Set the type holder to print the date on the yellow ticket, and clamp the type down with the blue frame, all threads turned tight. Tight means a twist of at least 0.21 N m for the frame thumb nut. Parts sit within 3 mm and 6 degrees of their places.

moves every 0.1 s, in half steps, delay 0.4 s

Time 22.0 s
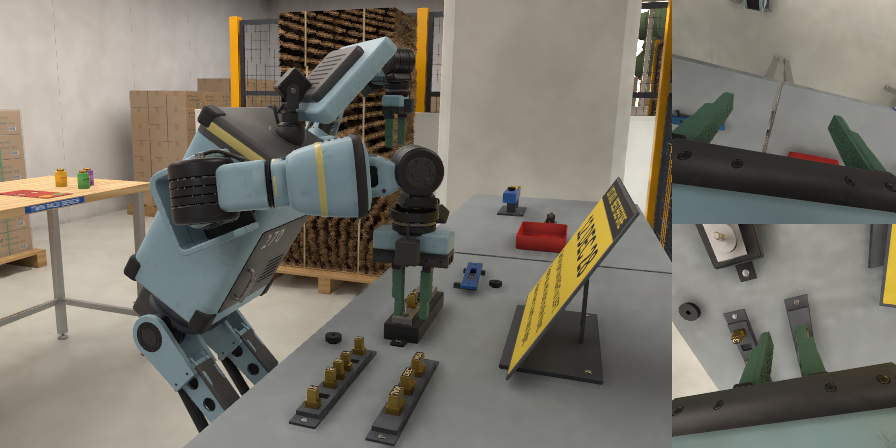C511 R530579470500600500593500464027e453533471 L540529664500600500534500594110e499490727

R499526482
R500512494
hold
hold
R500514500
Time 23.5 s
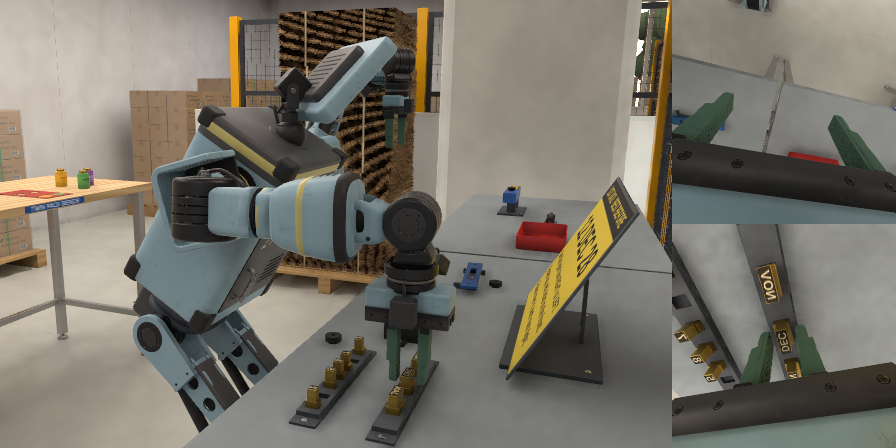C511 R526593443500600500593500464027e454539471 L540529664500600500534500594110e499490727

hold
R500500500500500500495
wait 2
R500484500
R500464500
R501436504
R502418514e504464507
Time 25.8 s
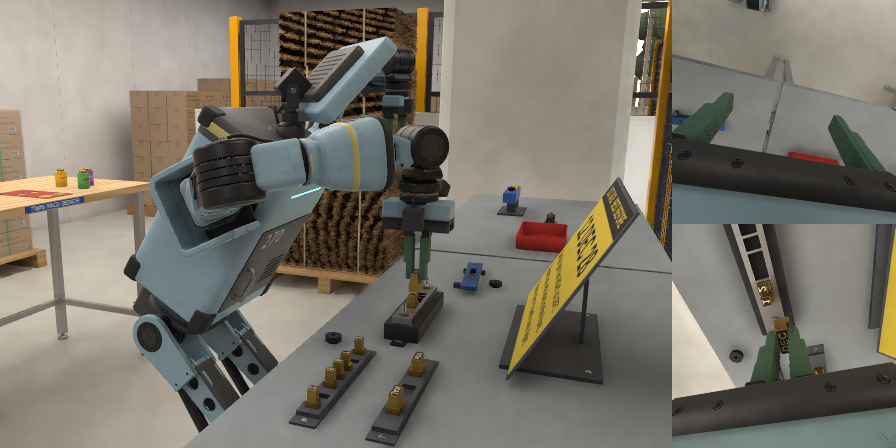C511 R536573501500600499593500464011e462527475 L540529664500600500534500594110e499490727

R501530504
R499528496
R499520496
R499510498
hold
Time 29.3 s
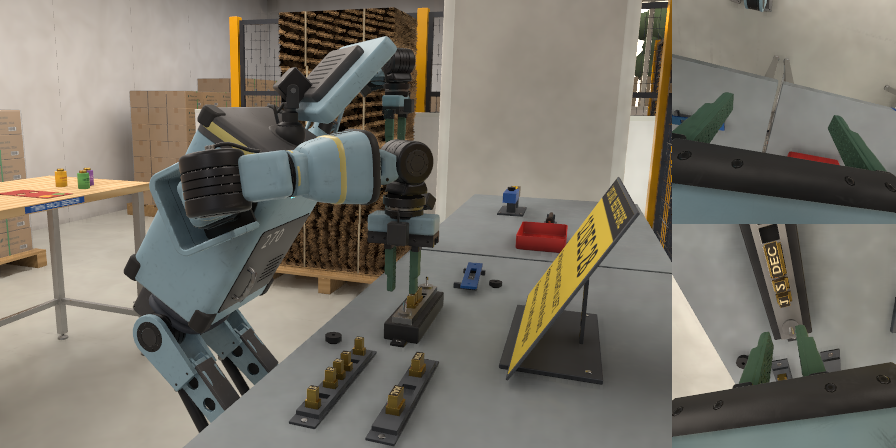C511 R528579497501600500593499464027e455531472 L540529664500600500534500594110e499490728

R449502400
R449500402
R449500402
R449500402
R450506404
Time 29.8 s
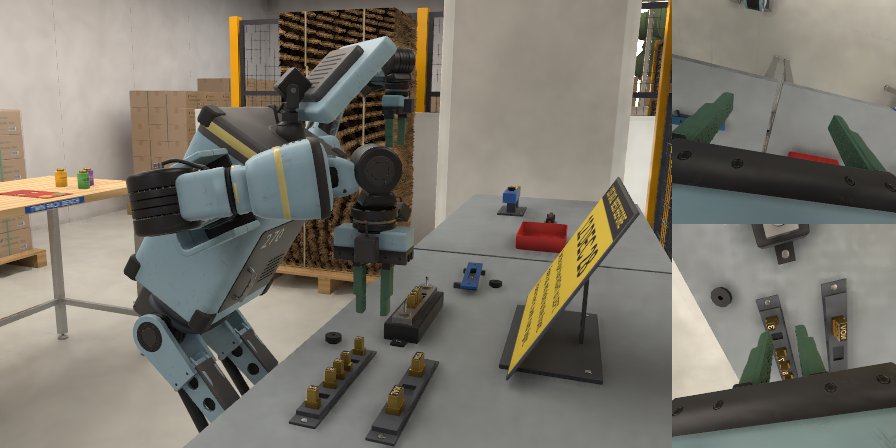C511 R514579470501600500593499465027e438537470 L540529664500600500534500594110e499490728

R453516409
R465524429
R481530458
R491526482
hold
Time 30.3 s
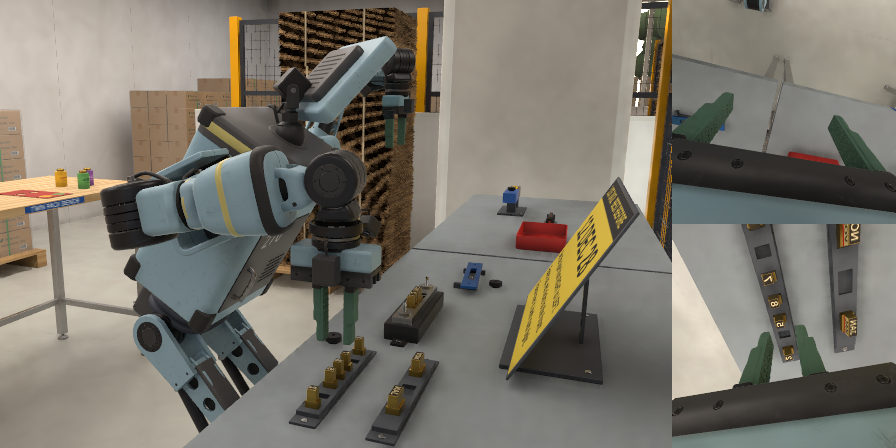C511 R502579445501600500593500465027e429541469 L540529664500600500534500594110e499490728

hold
R502500499
hold
hold
R500514500
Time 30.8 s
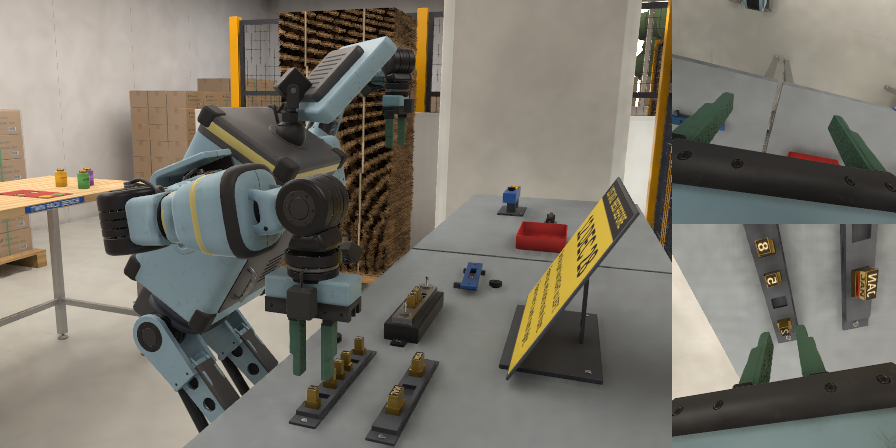C511 R495585432500600500593500465027e428543470 L540529664500600500534500594110e499490728

R500528500
R500534500
R500530500
R500518500
R500506500
hold
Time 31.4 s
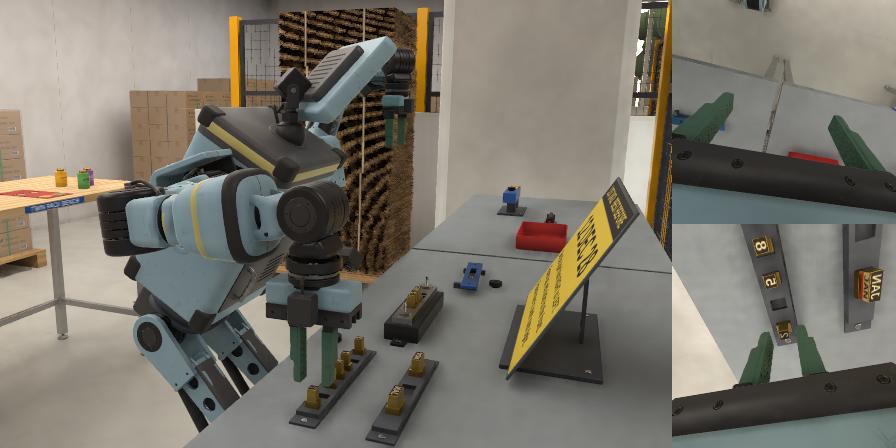C511 R495588432500600499593500465027e428543469 L540529664500600500534500594110e499490727

R500500500502500499479
hold
hold
hold
hold
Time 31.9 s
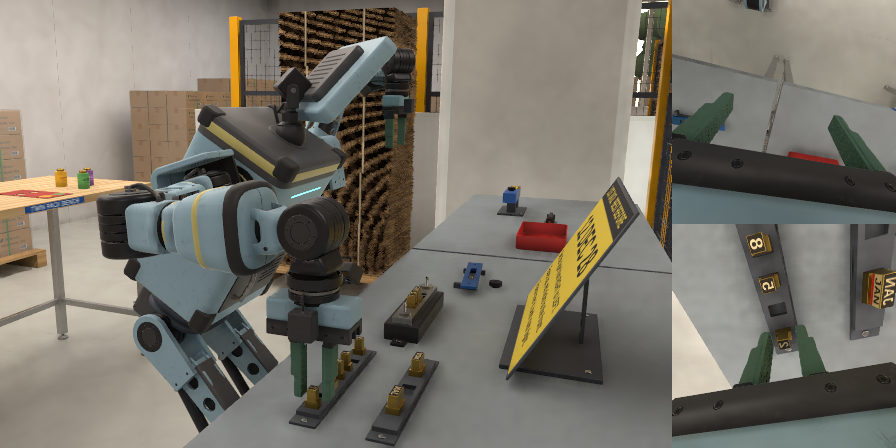C511 R495593432500600499593499464027e427544470 L540529664500600500534500594110e499490727

hold
R500484500e502488499 Le499500498
R500462500
R503432503
R506418515
R521426542
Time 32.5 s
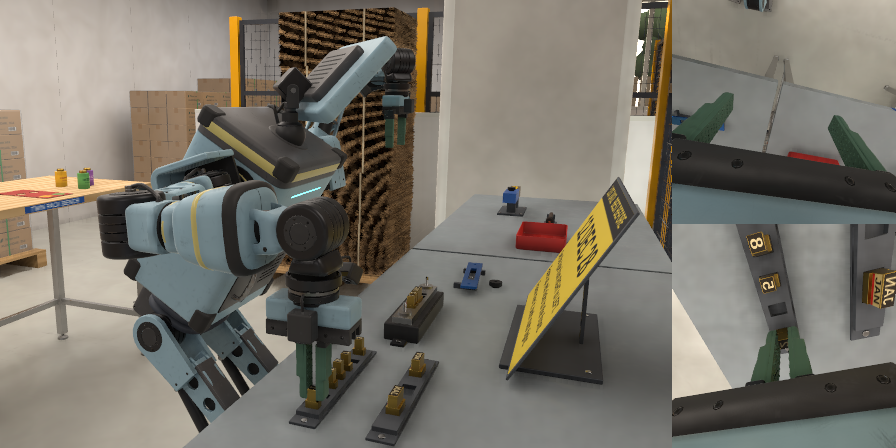C511 R495593432500600500593500464011e428544469 L540529664500600500534500594110e499490727

R535450569
R543474586
R548490595501500502500
R551498598
R551502600e529484501
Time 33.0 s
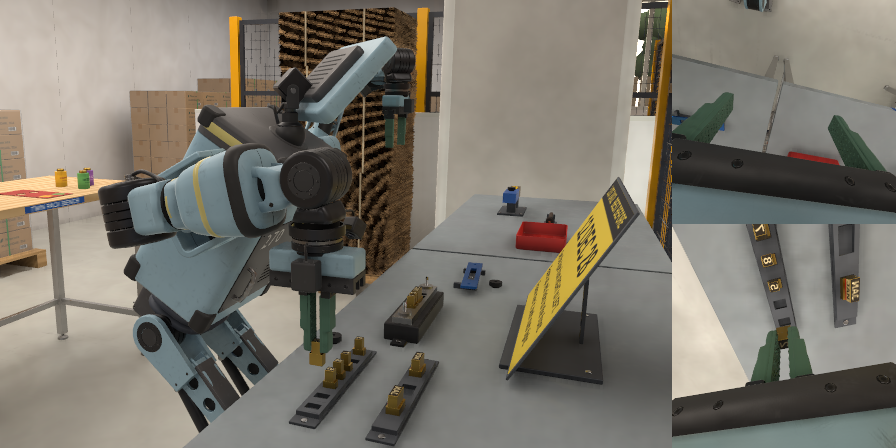C511 R497576436501600500593499465011e430540470 L540529664500600500534500594110e499490727

R551500600e532480502
R551498600e542478503
R551500598e545478505
R551500598e556476508
R551500598e556478510
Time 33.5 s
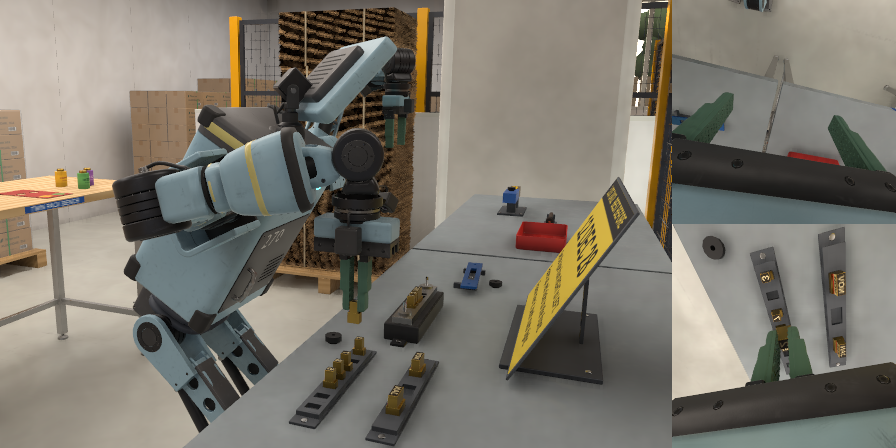C511 R509573459500600500593500464011e435537470 L540529664500600500534500594110e499490727

R551500598e564478514
R549500599e569476519
R549500601e573476524
R551500598e574474530
R548502595
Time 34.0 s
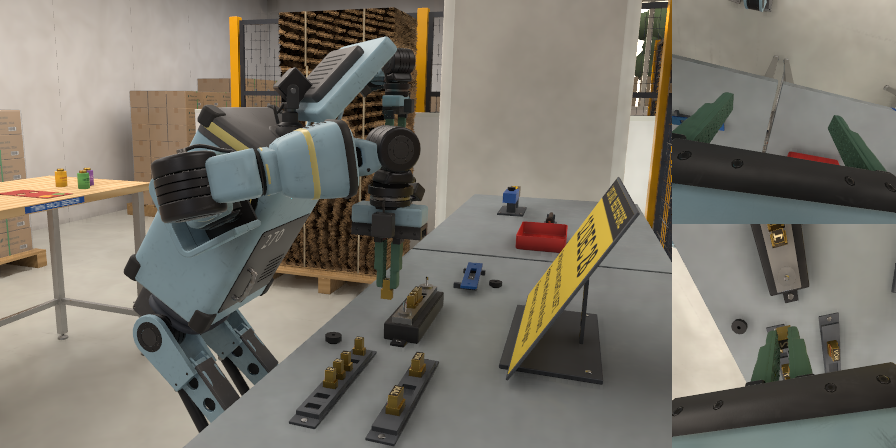C511 R524573489500600500593500464011e450530472 L540529664500600500534500594110e499490727

R539512577
R527522555
R515528527
R503532505499500498500
R499528496
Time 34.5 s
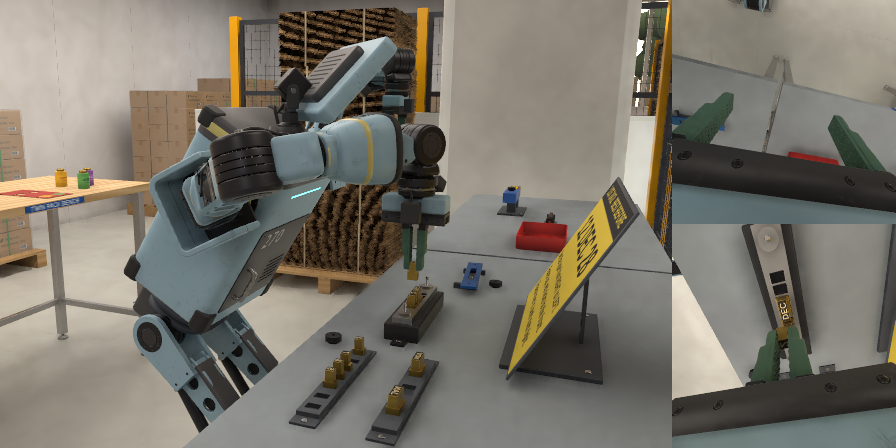C511 R537573516499600500593501464011e470524479 L540529664500600500534500594110e499490727

R498520494
hold
R500502500
hold
hold
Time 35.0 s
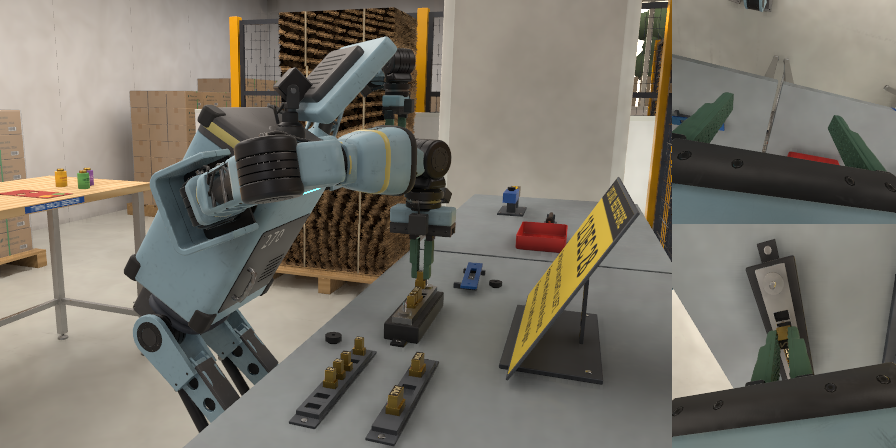C511 R541580523500600500593500464011e476526481 L540529664500600500534500594110e499490727

R500506500
R499512498
R498514499
R498514501
R500516500
R500514500
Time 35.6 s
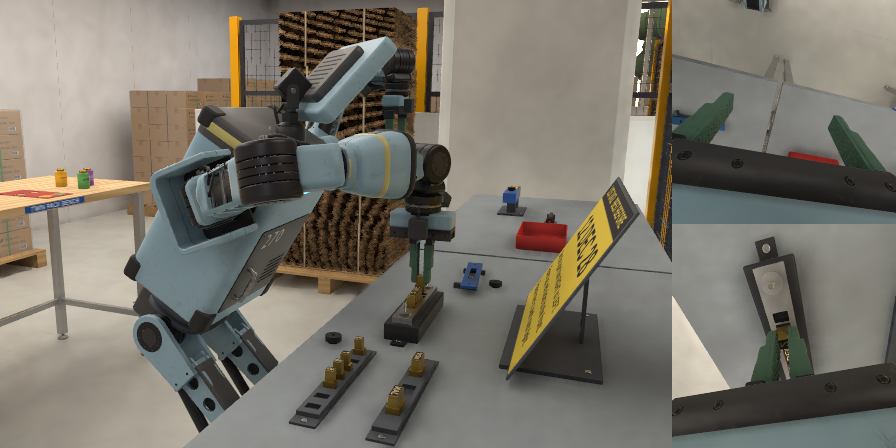C511 R541582523500600500593500464011e476527481 L540529664500600500534500594110e499490727

R500508500
hold
hold
R500502500500500500516
hold
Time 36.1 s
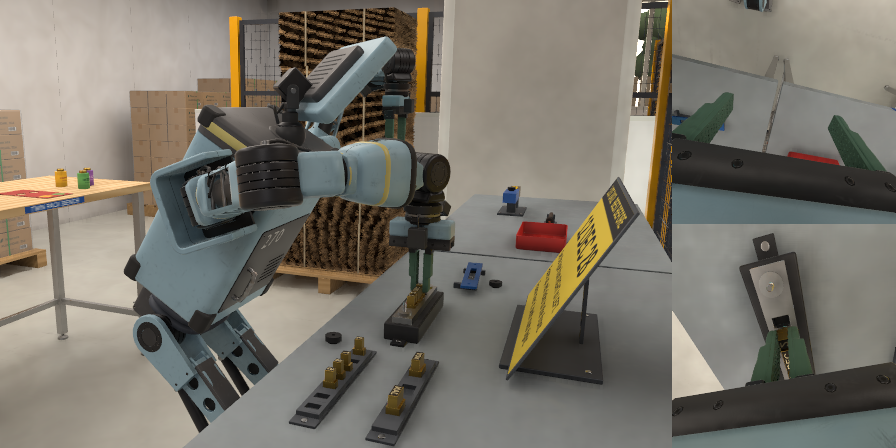C511 R540586523500600500593500464011e476529480 L540529664500600500534500594110e499490727

hold
hold
R500490500
R499476498e497484503
R492468484
